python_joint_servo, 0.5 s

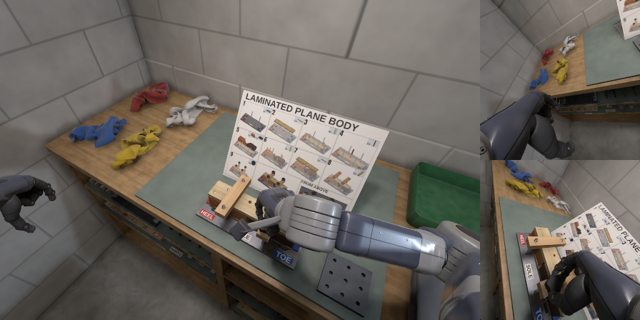R joints 38 58 -89 129 28 -97 65, 385 -69 144, 2 -1 -100, 98 20 1, 25, tips 17 23 124, 29 64 125, 7 61 125, -10 43 56, -22 42 51. L joints 103 67 -74 106 74 -74 -4, 393 457 182, 0 0 -100, -100 0 0, 44, tips 15 -6 124, 15 -87 125, 6 -44 74, -10 -40 66, -21 -39 59. Torso joints 639. Base. Head 0 46. Camera 114 -2 641, 69 0 -72, 0 -100 0
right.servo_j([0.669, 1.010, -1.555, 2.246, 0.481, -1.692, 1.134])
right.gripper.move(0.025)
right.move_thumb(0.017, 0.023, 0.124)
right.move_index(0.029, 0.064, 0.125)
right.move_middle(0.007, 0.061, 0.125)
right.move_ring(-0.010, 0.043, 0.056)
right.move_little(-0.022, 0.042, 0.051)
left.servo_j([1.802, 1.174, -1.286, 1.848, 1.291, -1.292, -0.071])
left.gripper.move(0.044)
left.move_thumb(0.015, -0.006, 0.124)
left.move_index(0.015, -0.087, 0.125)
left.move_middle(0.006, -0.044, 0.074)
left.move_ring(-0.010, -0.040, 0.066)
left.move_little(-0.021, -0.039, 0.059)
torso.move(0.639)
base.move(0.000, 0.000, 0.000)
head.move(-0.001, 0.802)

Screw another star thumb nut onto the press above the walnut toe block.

right.servo_j([0.455, 0.976, -1.502, 2.182, 0.389, -1.974, 1.467])
right.gripper.move(0.011)
right.move_thumb(0.029, 0.064, 0.106)
right.move_index(0.020, 0.037, 0.113)
right.move_middle(0.006, 0.045, 0.116)
right.move_ring(-0.011, 0.043, 0.056)
right.move_little(-0.021, 0.041, 0.051)
left.servo_j([1.802, 1.171, -1.288, 1.844, 1.290, -1.289, -0.075])
left.move_index(0.015, -0.087, 0.126)
left.move_ring(-0.010, -0.040, 0.065)
